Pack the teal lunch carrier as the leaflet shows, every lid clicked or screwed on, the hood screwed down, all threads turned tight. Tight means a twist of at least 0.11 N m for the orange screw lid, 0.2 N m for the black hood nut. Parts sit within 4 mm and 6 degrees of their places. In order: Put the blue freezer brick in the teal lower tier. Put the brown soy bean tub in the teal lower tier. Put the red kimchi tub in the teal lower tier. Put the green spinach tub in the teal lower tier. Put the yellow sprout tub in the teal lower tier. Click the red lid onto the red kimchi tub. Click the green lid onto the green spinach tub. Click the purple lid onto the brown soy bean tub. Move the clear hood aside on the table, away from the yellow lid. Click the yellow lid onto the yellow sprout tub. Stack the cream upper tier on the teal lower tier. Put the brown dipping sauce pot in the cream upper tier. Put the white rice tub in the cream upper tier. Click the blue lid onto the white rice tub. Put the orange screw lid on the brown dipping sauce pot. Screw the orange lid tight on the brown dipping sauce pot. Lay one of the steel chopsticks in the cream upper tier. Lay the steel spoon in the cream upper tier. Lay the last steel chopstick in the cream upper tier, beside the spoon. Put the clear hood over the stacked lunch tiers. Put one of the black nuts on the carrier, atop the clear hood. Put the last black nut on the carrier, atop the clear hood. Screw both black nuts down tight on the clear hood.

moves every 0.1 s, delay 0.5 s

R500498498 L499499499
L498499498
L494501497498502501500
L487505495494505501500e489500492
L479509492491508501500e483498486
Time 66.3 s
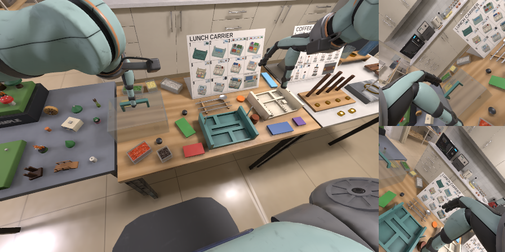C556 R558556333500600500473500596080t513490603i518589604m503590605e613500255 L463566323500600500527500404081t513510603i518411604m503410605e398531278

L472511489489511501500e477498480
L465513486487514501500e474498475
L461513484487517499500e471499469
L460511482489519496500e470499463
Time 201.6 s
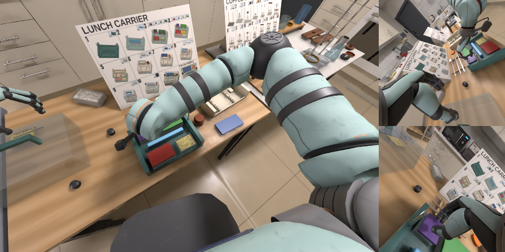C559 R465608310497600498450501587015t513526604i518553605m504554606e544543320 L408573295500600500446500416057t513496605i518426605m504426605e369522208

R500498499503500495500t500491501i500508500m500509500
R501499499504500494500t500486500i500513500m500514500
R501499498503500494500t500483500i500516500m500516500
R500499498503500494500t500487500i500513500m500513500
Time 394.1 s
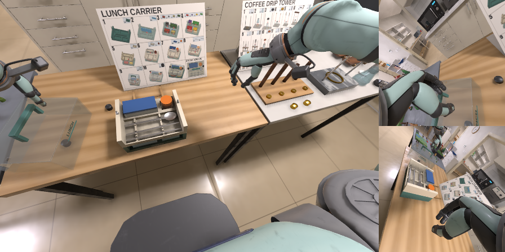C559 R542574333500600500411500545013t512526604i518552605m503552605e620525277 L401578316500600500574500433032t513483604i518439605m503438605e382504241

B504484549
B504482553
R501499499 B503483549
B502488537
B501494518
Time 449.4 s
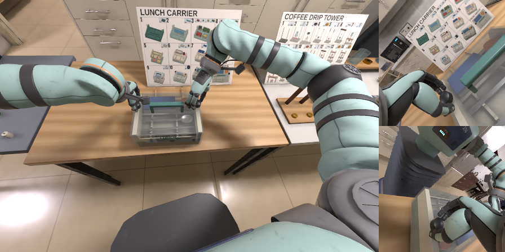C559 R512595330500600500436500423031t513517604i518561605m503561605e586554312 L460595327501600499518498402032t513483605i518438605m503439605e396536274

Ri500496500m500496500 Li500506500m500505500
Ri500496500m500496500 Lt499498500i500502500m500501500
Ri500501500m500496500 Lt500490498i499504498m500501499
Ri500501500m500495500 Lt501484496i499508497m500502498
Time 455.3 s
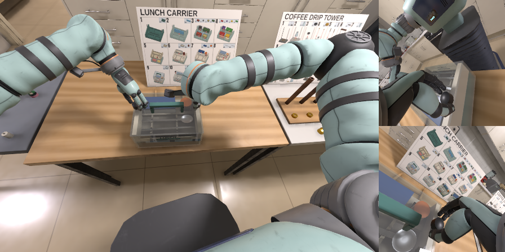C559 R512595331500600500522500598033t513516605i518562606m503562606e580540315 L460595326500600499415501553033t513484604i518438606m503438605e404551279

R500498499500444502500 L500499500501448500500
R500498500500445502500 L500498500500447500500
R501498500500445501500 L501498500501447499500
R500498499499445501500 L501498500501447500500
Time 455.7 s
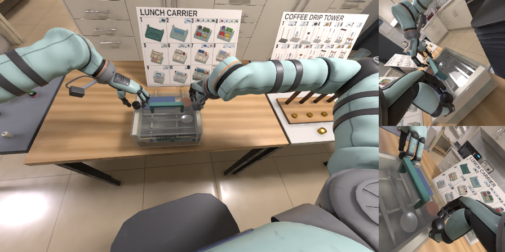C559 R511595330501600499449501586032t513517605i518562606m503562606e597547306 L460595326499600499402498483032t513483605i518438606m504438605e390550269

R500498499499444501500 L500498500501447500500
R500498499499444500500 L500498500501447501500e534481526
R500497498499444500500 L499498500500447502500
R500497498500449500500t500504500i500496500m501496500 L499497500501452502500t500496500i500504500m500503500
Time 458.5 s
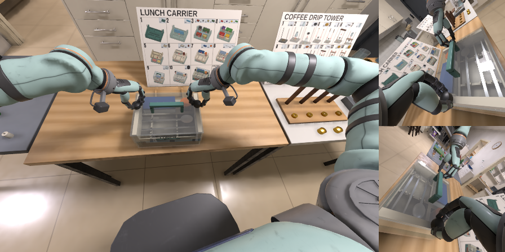C559 R511596330501600500412501548018t512522604i518553605m504553606e603545302 L460595326499600500422499438018t513477605i518447606m503446605e386544265

R499497499502529499500 L500498499500528500500
R500497499501510499500
L501497498500502501500
hold
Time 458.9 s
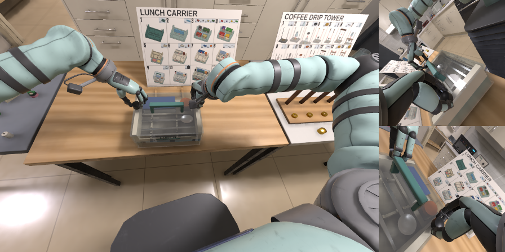C559 R511596330499600499478501597018t512522604i518553605m504554606e592545310 L460595326500600500401500513018t514477605i518446606m503446605e395551273

hold
Lt499483495m501505498
hold
R499497498
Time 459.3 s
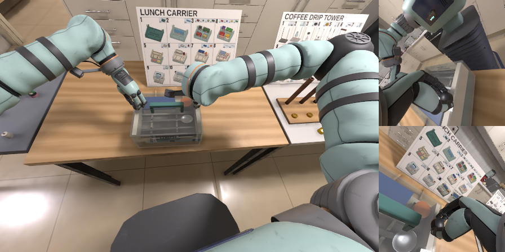C559 R512595330499600500525500597018t512522604i518553605m504554606e579540315 L459595326500600499417501555018t514477605i518447606m503446605e405551279

Rt504518495
hold
hold
Rt503513497i499492498m500495498 Lt499488496i500509497m500504498
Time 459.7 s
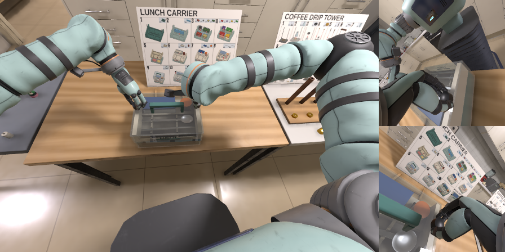C559 R512595330500600500525500597018t512522604i518553605m504553606e579540315 L460595326500600499417500556018t514477605i518447606m503446605e405551279

Rt501504499i500498499m500498499 Lt500496499i500503499m500501499
Rt500499500i500501500m500501500 Lt500501500i500499500m500499500
Rt500499500i500501500m500501500 Lt500501500i499498500m500498500
Rt500498500i500501500m500502500 Lt500501500i500498500m500498500
Rt500498500i500502500m500502500 Lt500502500i500498500m500497500
Rt500494499i500507499m500507499 L500499499t500505499i500493499m500494500
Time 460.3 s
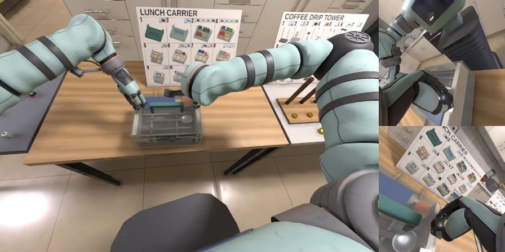C559 R512595330500600500525500597018t513522605i518553605m504554606e579540315 L460595326500600499417500556019t513478605i518447606m503446605e405551279

Rt500496500
Rt501498500m500504500 Lt499502500
Rm500501500 Lt499500500
R500498499500495500500 L500499499500495500500t499499500
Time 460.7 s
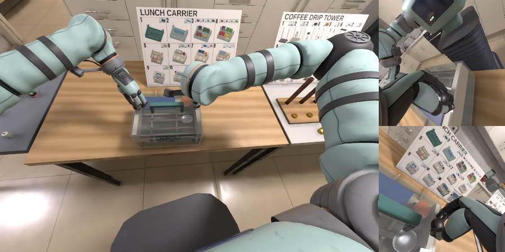C559 R511595330500600500525500597023t512520605i518555606m503556606e579540316 L460595326500600499417500556024t514480605i518444606m503444605e405551279

R500499498500475500500t500501500 L500499499500475500500e481500489
R500500497500455500500e542521483 L500498499500456500500t500499500i500501500
R500498498500446500500 L501498499501449500500
R500497498500444500500 L501498499501447500500
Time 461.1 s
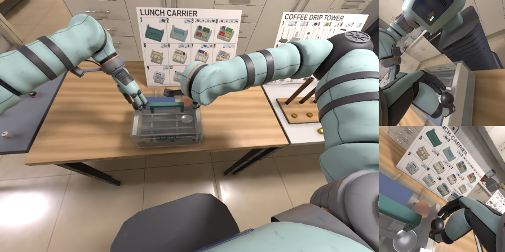C559 R511595330500600500525500597033t512516604i518562605m503562605e579540316 L460595326500600499417500556033t513484604i518438605m503439605e405551279

R501498498500444501500 L500498499500447499500
R501499498500444502500 L500498500501447499500
R501499499500444502500 L500499500501447500500
R501498500500445501500 L501498499500448499500
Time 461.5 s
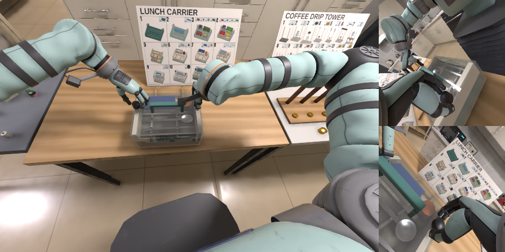C559 R511595330501600499479501598033t513517604i518562605m503562605e589544311 L460595326499600499401499513032t513483604i518438605m503439605e397550274

R500498500500445501500 L501498500501447499500
R499498499499444501500 L500498500501447500500
R500498499499444501500 L500497500501447501500
R500498499499444501500 L500497500501447501500
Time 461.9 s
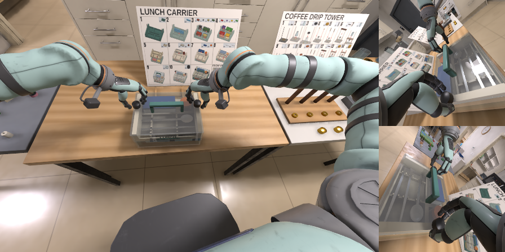C559 R512595329502600500412502548032t513517604i518562605m503562605e603545303 L460595327499600499422498437032t513483604i518439605m503439605e387543266

R500498498499444500500 L500498500501447501500
R500498498500450499500t500503500i500498501m500496500 L499498500500452502500t500497500i500502500m500503500
R499498499500470499500t500505500i500496501m500495500 L499497499501471502500t500495500i500504500m500505500
Rm500495500
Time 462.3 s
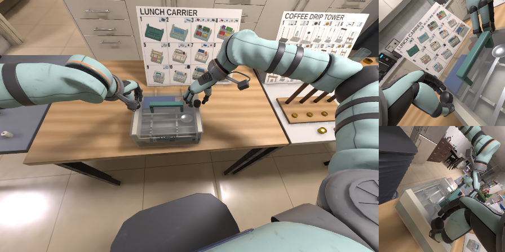C559 R512595330501600501406501466032t513517604i518562605m503562605e599549305 L460595327501600498491498400032t513483604i518439605m503439605e390536269

R499498497500498499500t500504500i500494500m500495500 L500497498t500501500i500504500m500505500
Rt500499500i500493500m500495500 Lt500501500i500504500m500505500
R499498499500500500500i500493500m500495500 Li500504500m500505500
Ri500493500m500495500 Li500504500m501500500
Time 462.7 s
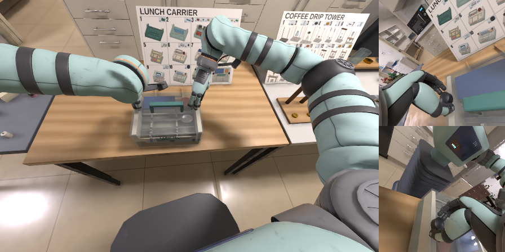C559 R512595330500600500455500411030t513518604i518561605m503560605e583552313 L460595327501600499559499419029t513482604i518440605m503440605e406528279

Rt500505499i499496498m500499499 Li500502500
Rt501511498i499493497m500498498 Lt500493499i500503499m500503499
Rt501517496i499489496m500496498 Lt501487497i499506498m500506498
R500498499500505500500t501517495i499488496m500495498 L500499499500505500500t501491498i500505498m500505498
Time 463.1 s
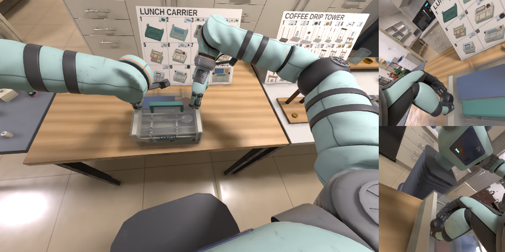C559 R512595329500600500459500409022t513519605i518555606m503554605e581552315 L460595327500600500562500421023t513481605i518445605m503446605e409527280

R500498498500526500500t501517495i499487496m500494498 L500499499499524500500t500490498i500506499
R499498498501546500500 L500499498499543499500i500506498
R499498498501554500500t503516496 L500498497500551499500t500489497e458524475
R499498499500556500500 L500498498501553499500t500487497i499507498m500505499
R499498499500556501500 L500499498501553499500t500486496i499508497m500506498
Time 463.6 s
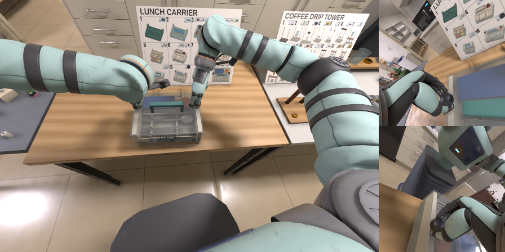C559 R512595330500600500458500409019t513521604i518553606m503553605e581552315 L460595327500600500562500421020t513479604i518446605m503446605e409527280

R499499499501555501500 L499499498501553499500m501507498
R500499499501555501500 L499498498500553499500
R500498499500555501500 L498498499500553498500i500509497
R500498499500555501500 L498498499500553498500
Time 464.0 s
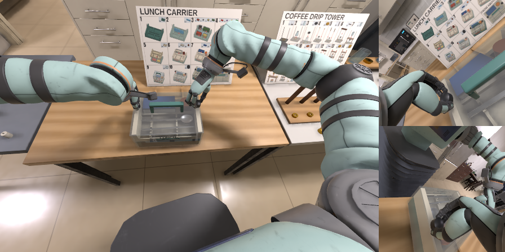C559 R512595329501600500415501447018t512521604i518552606m503553605e593552309 L460595327500600498512498401019t513478604i518447605m503446605e396534273

R499498499501556501500 L499498499500553499500
R499498499501556500500 L499498499500553499500
R500499499501556500500 L499498499500553499500
R500498499501556500500 L499498499500553499500
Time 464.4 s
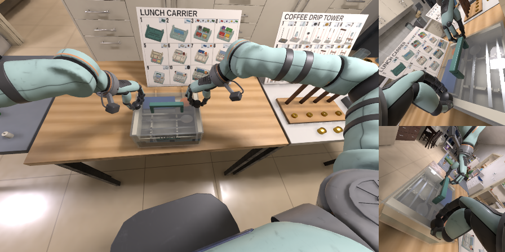C559 R511595330502600500404501529018t512521604i518553606m503553605e603546302 L460595327498600499436498423019t514477604i518447605m503446606e387540266

R499498499501550499500 L500498499500548499500
R499498499501529498500 L500498499500528500500
R500497499501510499500 L500498499500510500500t497487496
hold
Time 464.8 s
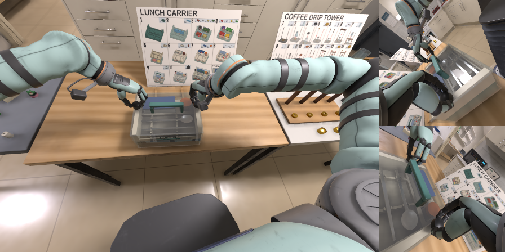C559 R511595330500600499458501591018t512522604i518553606m503553605e596545307 L460595326499600500400499493018t515477604i519447605m504446606e391548270

Rt502514496i499489496 L501497499500500501500
Rt501511497i499491497m501495498
hold
Rt501508498i499494498m501496499 Lt498491498i499506499m500505498
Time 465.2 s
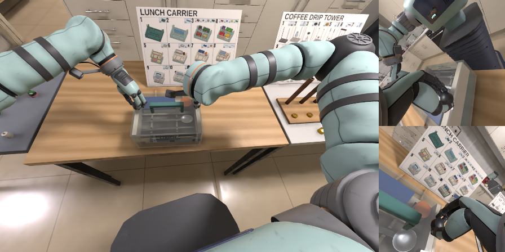C559 R511595330500600500523500597018t512522604i518552606m503553605e580540315 L460595326501600500416501554018t515477604i519447605m504446606e404551279

Rt500503500i500498500m500499500 Lt499497499i500502499m500502499
Rt500499500i500501500m499500500 Lt500501500i500499500m500499500
Ri500501500m499501500 Lt500501500i500499500m500499500
Rt500499500i500501500m500502500 L500498499t500502500i500498500m500498500
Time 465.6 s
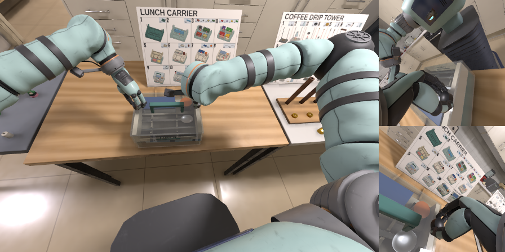C559 R512595331500600500525500597019t512521604i518553606m503553606e579539316 L460595326500600500417500555019t514478604i519447605m504446606e405550279

Rt500498500i500502500m500503500 Li500498500m500497500
Rt501494499i500508499m500507499 Lt499505500i500495500m500493500
Rt501495499m500506499 Lt499503500i499495500
Rt500499500i499505500 Lm500496499
Ri499501500m501501500 Lt499500500m500499499
R499499498500495500500 L500499499500495500500
R499499498500475500500e523514492 L500499499500475500500i500499500e483500489
R500500497499454500500t500501500 L501499499500456500500
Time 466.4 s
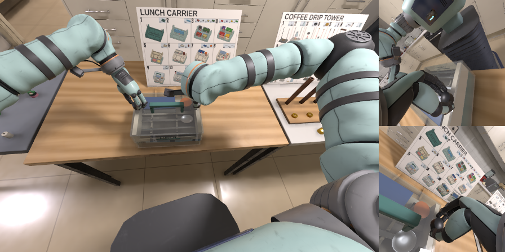C559 R512595331500600500525500597027t512518605i519557606m503558606e579539316 L460595326500600500417500555027t514481604i519443605m504442606e405550279

R501499497500446500500 L501498498500449500500
R501498497501444501500 L501498499500447500500
R501498498500443501500 L500499500500447500500
R501499499500444501500 L500499500501447499500
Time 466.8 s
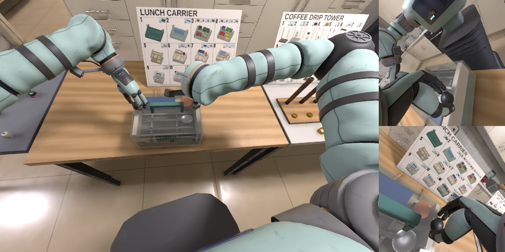C559 R511595331500600500522500598033t513516604i518562606m503562605e580540315 L460595326500600500415500553032t513483604i518439605m504438605e404550279

R500498500500446501500 L500498499501448499500
R500498500500447501500 L500498499501450499500
R500498500499446502500 L501498499501449500500
R500498499499445501500 L501498500501447500500e519486517
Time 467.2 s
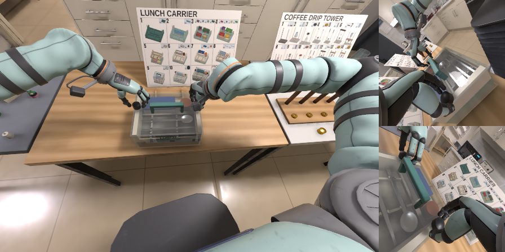C559 R511596330501600499449501586032t513517605i518562605m503561605e598546306 L460595327499600499402498483032t513483604i518438605m504438605e391548270

R500498498499444501500 L500498501501447500500
R500498498499444500500 L499498500500447501500
R500498499499444500500 L499498499500447501500
R500498499499448500500t500503500i500497500m500497500 L499498499501451502500t500498500i500502500m500502500
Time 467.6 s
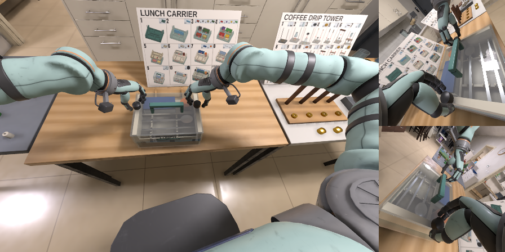C559 R512596330502600501402502520032t513517605i518562605m503561605e603546303 L460596327500600499443499418032t513483604i518438605m504438605e387538266

R499498498500468500500t500505500i500495500m500495500 L500497499501469502500t500495500i500504500m500505500
Rt500505500i500495500m500495500 L500497499
R500498498500498499500t500505500i500494500m500495500 Lt500496500i500504500m500505500
Rt500499500i500494500m500495500 Lt500501500i500504500m500505500
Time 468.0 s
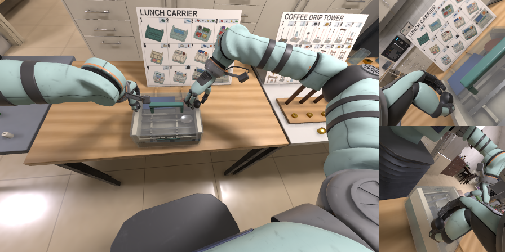C559 R512595330500600500420501440032t513517605i517562605m503561605e592552309 L460595327501600498519498402032t513483604i518438605m504438605e398531274

Ri500494500m500495500 Li500504500m500505500
Rt501503500i500499500m500499500 Li500504500m499500500
Rt501510498i500496498m500499499 Li500504500m500499500
Rt501517496i500493497m500497498 Li500502500
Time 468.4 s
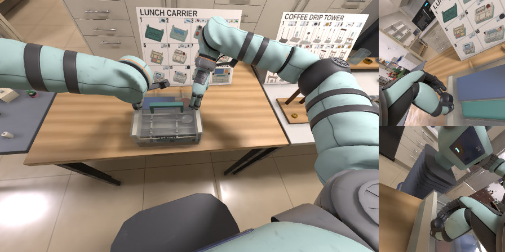C559 R512595330499600500458500409024t513520605i517558605m504557605e581552314 L460595327501600500562500422026t513480604i518441605m504442605e409526280

Rt501519494i500490496m500495497 Lt500494499i500502499m500503499
Rt501517495 Lt500490498i499504498m500505499
Ri499489497m500494498 Lt500492499m500504499
R499498498501504500500 L500498498500503500500
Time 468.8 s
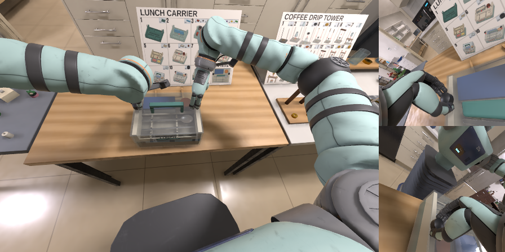C559 R512595330500600500458500409021t513520605i518554606m503554606e581552315 L460595328500600500562500421023t513481604i518446605m503445605e410526280

R499498498501523500500 L500498498500522500500t500491498i500505499m500504499
R499498498500544500500 L500499498500542499500t500490497i500507498e464520483
R498498498500553500500 L500499497500551499500t500489497m500505498
R498498499500556500500 L499498497500553500500t500488497i500508498m501506498
R499498499500556500500 L499498498500553499500t500487496i500509497
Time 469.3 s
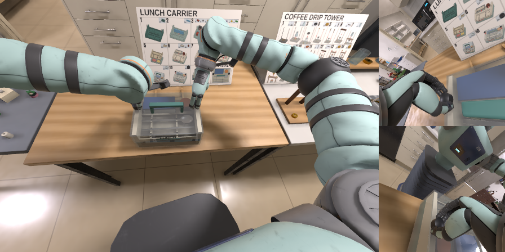C559 R512595330500600500457500410018t513523604i518553605m503554605e581552314 L460595327500600500561500421020t513479604i517447605m503446605e410526280

R499498499501555501500 L499499498500553499500t500486496i499510497
R499498500501554501500 L498499498500552499500m500507497
R500498500500553501500 L498498499500551498500
R500498499500554500500 L498498499500551498500
